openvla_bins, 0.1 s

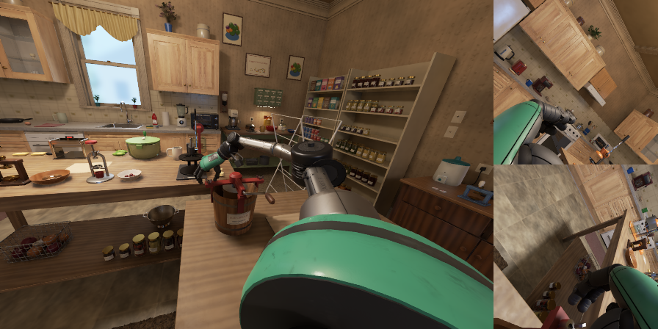R -171 67 729, -22 73 65, -92 8 -39, 46, tips 15 16 124, 23 77 125, 7 77 126, -10 40 66, -22 39 59. L -566 120 -25, -44 -43 79, 83 13 54, 96, tips 15 12 123, 21 -106 124, 4 -106 125, -13 -107 122, -28 -104 102. Base. Head -60 18. Camera 1387, 7 -93 -35

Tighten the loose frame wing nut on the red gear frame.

128 127 128 128 128 128 99 128 132 128 128 125 128 128 124 128 128 128 128 128 128 128 128 128 128 128 128 128 255 128 128 128 128 128 128 128 128 128 128 128 128 128 128 128 128 128 128 128 128
